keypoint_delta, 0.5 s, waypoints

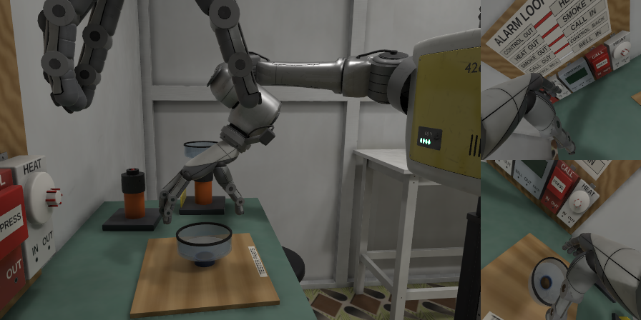R -68 236 632, 0 100 0, -98 0 -21, 104, tips 8 -20 127, 25 122 129, 6 122 130, -11 123 126. L -54 -1 259, 0 100 0, 98 0 22, 104, tips 9 10 133, 25 -112 135, 7 -113 135, -11 -113 131. Base. Camera 347, 0 19 98, 100 -1 0

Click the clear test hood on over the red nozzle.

R501516500t500503502i500499501m500497502r500496502 L500500500500500500500500500 B500500500
